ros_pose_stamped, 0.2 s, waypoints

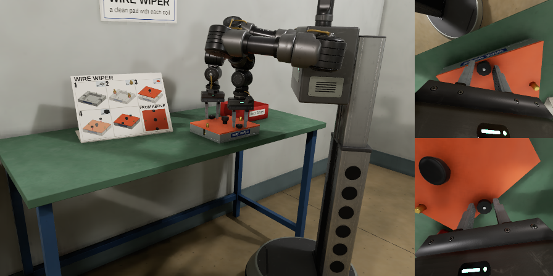R 498 -187 66, 0 0 -100, 97 24 0, 41. L 354 -54 66, 0 0 -100, 97 25 0, 41. Base. Camera 290 1439 481, 13 -94 -31, -99 -15 2
right_pose: {position: {x: 0.4977, y: -0.1865, z: 0.0656}, orientation: {x: 0.615, y: 0.789, z: 0.001, w: 0.002}}
right_gripper: {position: 0.0408}
left_pose: {position: {x: 0.3542, y: -0.0540, z: 0.0664}, orientation: {x: 0.613, y: 0.790, z: 0.000, w: 0.001}}
left_gripper: {position: 0.0408}
base: {forward: 0.0000, left: 0.0000, turn_left: 0.000}

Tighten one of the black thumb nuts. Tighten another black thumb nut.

right_pose: {position: {x: 0.4979, y: -0.1866, z: 0.0655}, orientation: {x: 0.628, y: 0.778, z: 0.001, w: 0.002}}
right_gripper: {position: 0.0008}
left_pose: {position: {x: 0.3542, y: -0.0540, z: 0.0663}, orientation: {x: 0.628, y: 0.778, z: 0.000, w: 0.000}}
left_gripper: {position: 0.0008}
base: {forward: -0.0001, left: 0.0000, turn_left: 0.000}
